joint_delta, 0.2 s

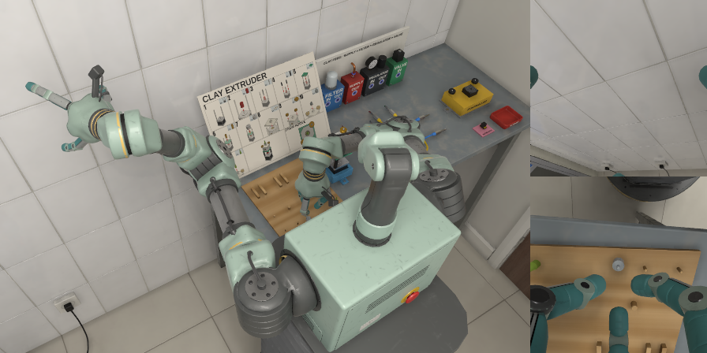R joints 57 36 -72 131 -161 133 157, 350 -142 84, 0 -1 -100, 47 88 -1, 27, tips 0 -22 147, 18 11 147, -18 11 146. L joints 83 -16 34 120 22 -144 102, 572 357 542, 91 24 -35, 25 -97 -2, 142, tips 0 82 147, 71 -41 147, -71 -41 147. Torso joints 449. Base. Camera -254 419 1236, 52 -35 -78, -54 -84 1

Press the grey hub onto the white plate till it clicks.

R458504488481471458497501t500500500i501500500m500500501 B500500500
